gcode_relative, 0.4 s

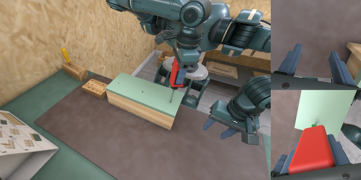R 357 98 1127, 1 -1 -100, -78 -62 0, 42. L 404 286 1004, 2 -13 -99, 17 -98 13, 51. Base. Camera 750 218 1429, -55 -46 -70, -62 78 -2

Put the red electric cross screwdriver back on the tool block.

T1 G91 G1 X3.7 Y-31.0 Z29.5 A0.1 B0.1 C2.5 S31.9
T2 G91 G1 X-53.1 Y-54.3 Z-16.0 A-31.4 B-5.1 C1.4 S50.5
